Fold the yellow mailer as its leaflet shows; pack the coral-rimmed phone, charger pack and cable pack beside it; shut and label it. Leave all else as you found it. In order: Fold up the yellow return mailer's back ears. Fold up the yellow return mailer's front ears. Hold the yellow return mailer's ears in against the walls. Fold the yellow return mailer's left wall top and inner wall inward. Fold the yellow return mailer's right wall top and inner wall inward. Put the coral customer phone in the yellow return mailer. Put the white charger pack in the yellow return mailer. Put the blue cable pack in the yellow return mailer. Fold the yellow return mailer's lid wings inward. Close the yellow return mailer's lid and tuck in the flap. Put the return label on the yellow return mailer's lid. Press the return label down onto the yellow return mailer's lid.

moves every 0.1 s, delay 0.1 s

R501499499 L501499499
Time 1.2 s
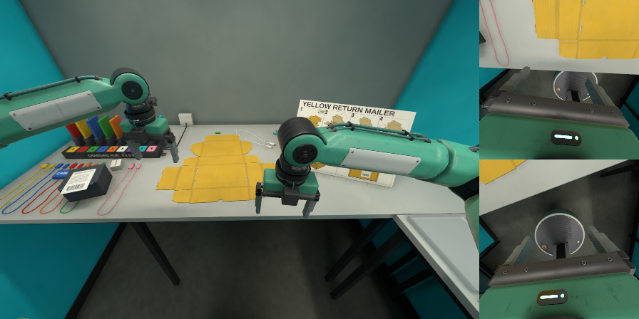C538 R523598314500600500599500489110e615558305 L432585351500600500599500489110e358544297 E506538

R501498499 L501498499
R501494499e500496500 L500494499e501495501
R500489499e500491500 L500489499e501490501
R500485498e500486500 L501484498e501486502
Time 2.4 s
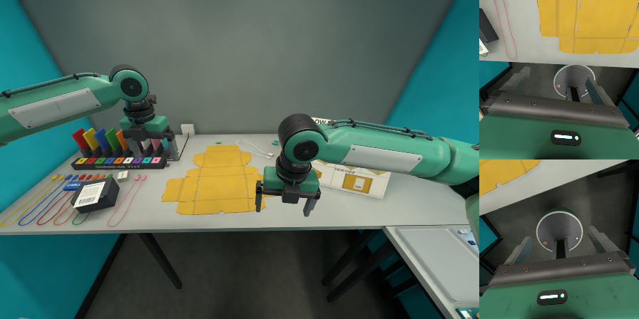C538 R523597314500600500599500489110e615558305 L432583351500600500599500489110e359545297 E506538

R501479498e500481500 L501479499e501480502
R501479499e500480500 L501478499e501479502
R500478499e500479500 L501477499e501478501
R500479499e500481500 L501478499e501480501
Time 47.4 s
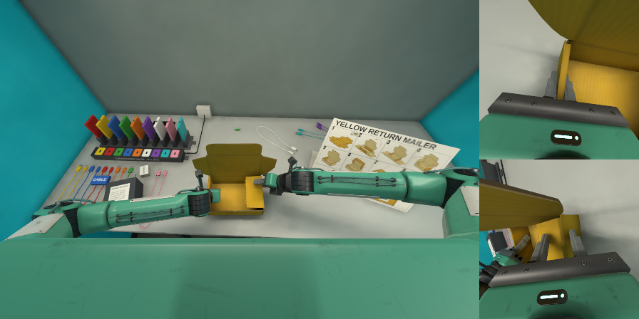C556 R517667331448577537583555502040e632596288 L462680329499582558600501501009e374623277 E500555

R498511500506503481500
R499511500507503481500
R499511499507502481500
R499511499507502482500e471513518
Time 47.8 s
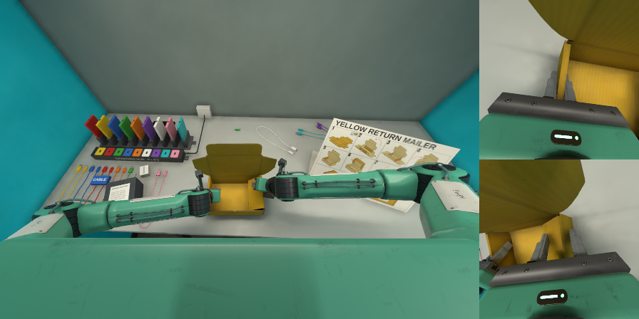C556 R516671331472584547595531501040e622601295 L462680329499582558600501501009e374623277 E500555

R499510499508502483500e471512516
R500510500509501484500e472513513
R501510499509500485500e475513509
R506507499505500490500e488507504
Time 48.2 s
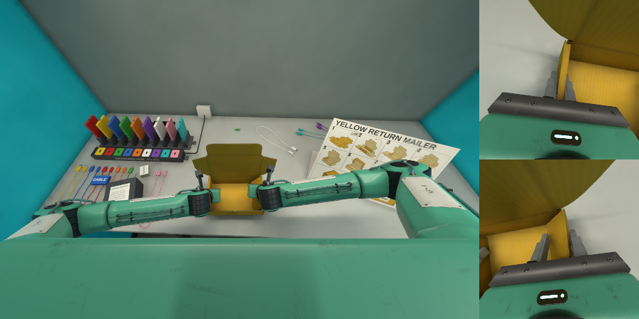C556 R516675332494581558600506502040e610607302 L462680329499582558600501501009e374623277 E500555

R510503499e502499499
R509501500
hold
hold
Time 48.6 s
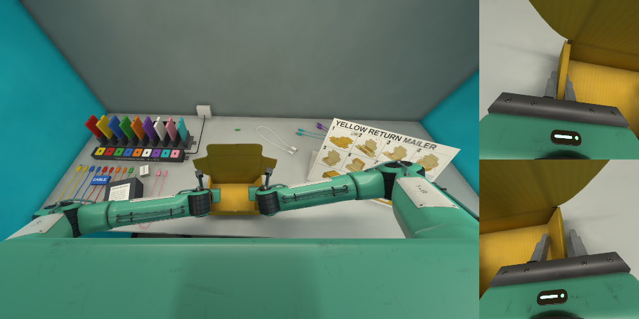C556 R518677331499580560600500502041e608609302 L463680329500582558600500500009e374623277 E500555

hold
R504500500500500500467
R506501500
R506502500
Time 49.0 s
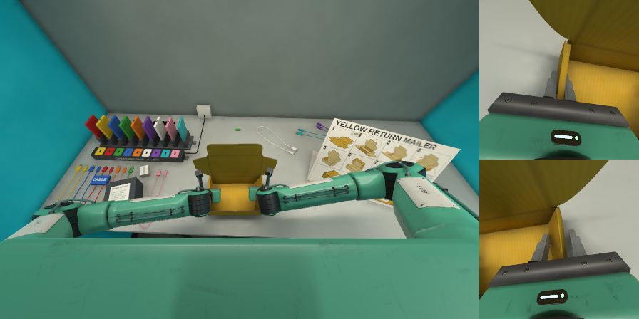C556 R519677331498580560600501502019e609608301 L463680329500582558600500500009e374623277 E500555

R504502500
R500505499
R500508499500500499500
R500512499
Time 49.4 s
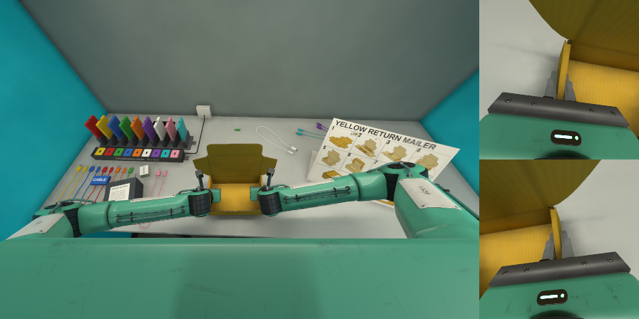C555 R520678332499579561600500501009e609609301 L463680329499582558600500501009e374623277 E500555

R500515499
R500516499
R500519499
R499520499e496505499
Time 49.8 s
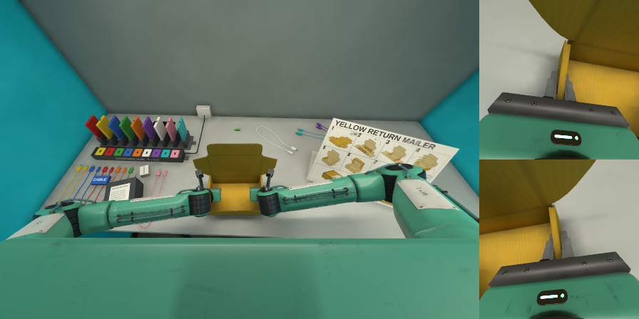C555 R520679332500580561600500500010e609610301 L463680329499582558600500501009e374623277 E500555

R500520499e496505499
R500519500
hold
hold
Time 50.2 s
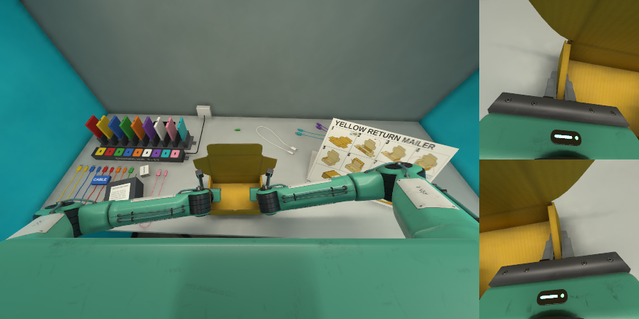C555 R520681332500582558600500500010e608609302 L463680330499582558600500501009e374623278 E500555

hold
hold
R499507501504499500526 L498501501504500500540
R499496500 L498497500504499500540
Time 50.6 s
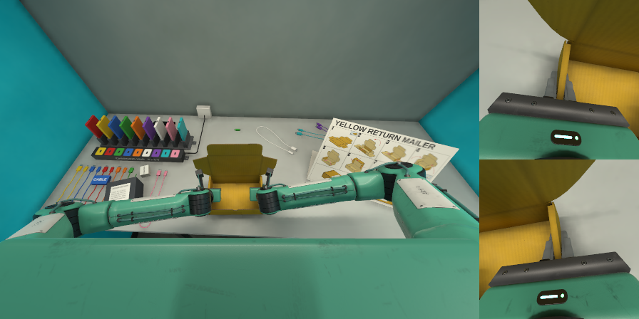C555 R520681332500582557600499500010e608609302 L463680330499582558600500501009e374623278 E500555

R499483493e504498499 L498486491503499500540
R499473483e505495500 L499475481503500500540
R500467476e504494500 L500466474502501500528
R501465474e504494501 L500464473
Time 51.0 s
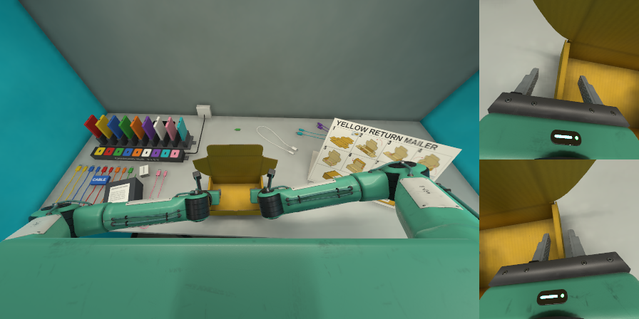C556 R520673326500581559600499501036e610608301 L463673323499580560600500501086e373623275 E500555

R503466475500498500500e505492502 L494466475500501500500
R505470479499494498500 L485471478498504500500
R509478487497490496500 L468481486495508501500
R512488494495486495500 L453492495493511501500e449447479
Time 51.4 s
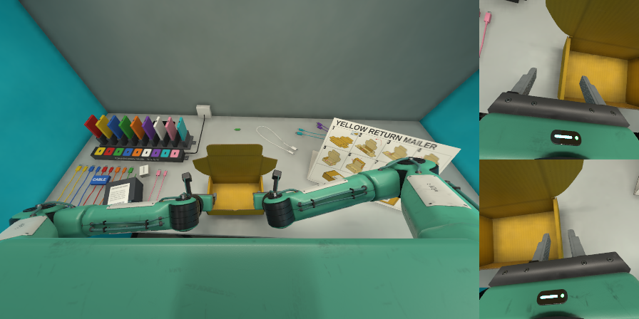C556 R521659316497581559600498508036e612604302 L458659313502581558600500496085e367619273 E500555

R514494498495484495500 L447497499492512501500e447437473
R514496500495484495500 L446497500491512501500e454435469
R514496500495485495500 L448494500491512502500e463438468
R514496500494484495500 L447491501492513502500
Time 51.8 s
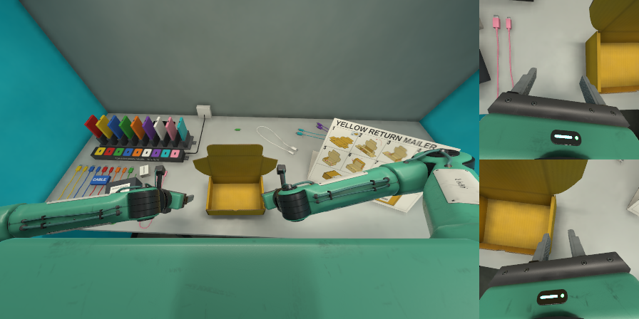C556 R528656316491586551595491531036e622594301 L435657313509588546598501479085e346594262 E500555

R514496500494484495500 L448487502492513502500
R514496501495484495500 L448483502492512503500
R514497500495484495500 L450482502492512504500
R514497500494484494500e512475497 L450481503492513504500
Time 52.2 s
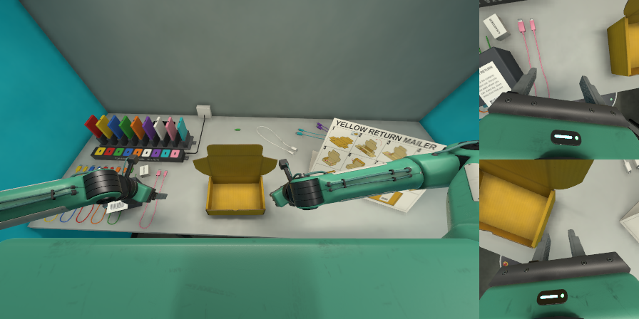C556 R534654317487590541584488553036e630583298 L413651313513593533592501461085e336570246 E500555

R513496500494485495500e508474499 L451480503493513504500
R513496501495485495500e508478497 L451479504493513505500
R513496501495484495500e508480496 L450478503492513505500
R514497500495484495500 L452477503493513505500
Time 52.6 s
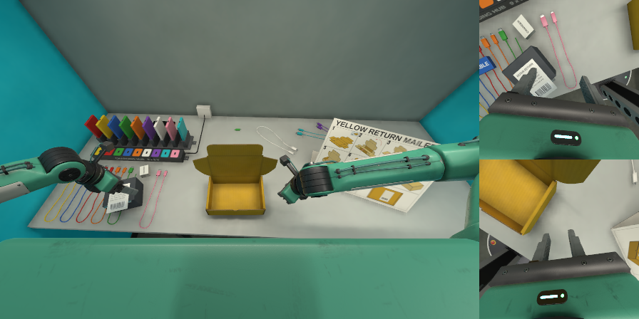C556 R539653317486594530567487573036e634573297 L391642315512597520582501443085e334557235 E500555

R514497500495484494500 L452476504494513506500
R513496500495484494500 L453477505494513507500
R513496501494484495500 L452477505493513507500
R514497501494485495500 L454477505494513506500
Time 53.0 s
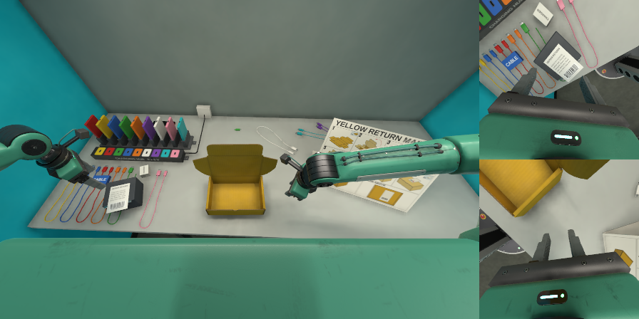C556 R545651318488597519547488588036e637565295 L370632318506599508570501428085e334553230 E500555

R515496500495484494500 L461480504495511505500
R515496499495484494500 L471485502496508504500
R515496500495484495500e498486502 L485491501498504503500
R515496501495484495500
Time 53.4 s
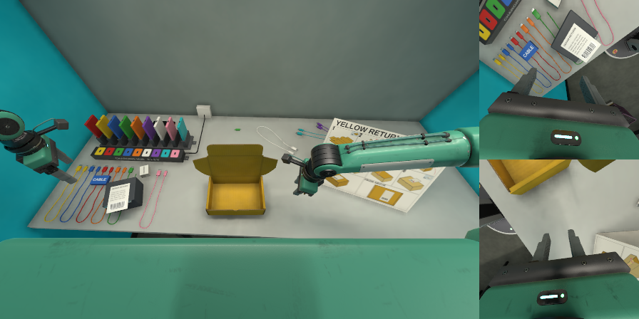C556 R551650318493599509524493597036e638559294 L354625319501600500559500419085e334553230 E500555

R515496500495484494500
R514496500495485495500
R509497500497491497500
R504499499
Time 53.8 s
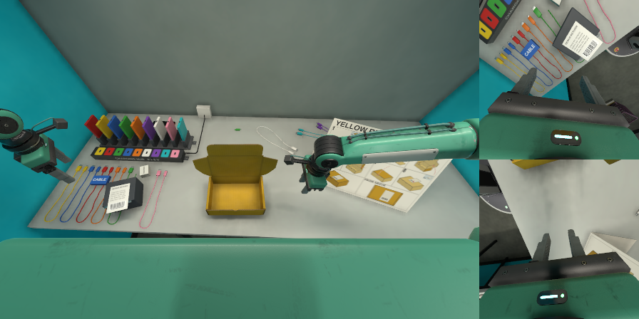C556 R557648319500600501501499600036e638554294 L354625319500600500558500419085e334553230 E500555

hold
R501499499500500500500
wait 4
R501500499
R502500499
hold
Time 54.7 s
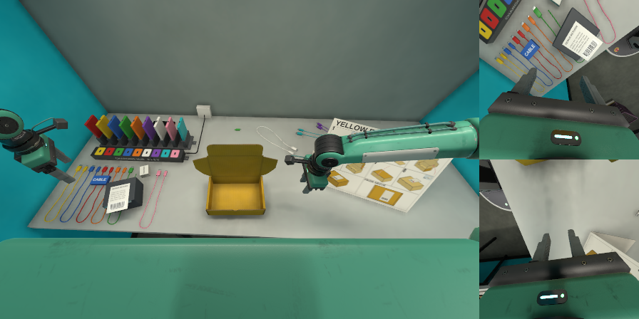C556 R557648319500600500500500600036e638554294 L354625319500600500559500419085e334553230 E500555

hold
hold
B500501497
B499504488
B498510475
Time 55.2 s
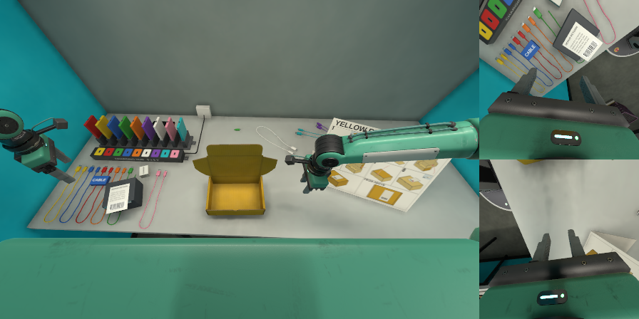C556 R557648319500600500500500600036e638554294 L354625319500600500559500419085e334553230 E500555

B498515463
B497519452
L499500499 B497523442
R500500499 B497526433
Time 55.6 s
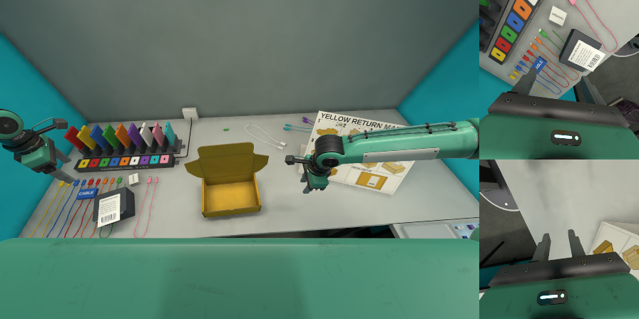C556 R557648319500600500500500600036e637554298 L354625319500600500559500419085e335553227 E500555

B497527429
B496529424
B497530424
B497529425
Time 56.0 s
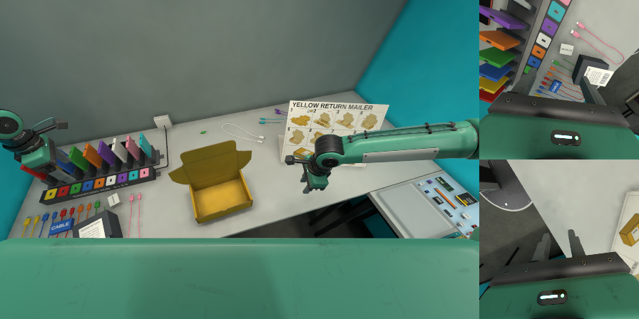C556 R557648319500600500500500600036e637554299 L354625319500600500559500419085e335553226 E500555

B497527430
B497525437
B497521446
B497517454
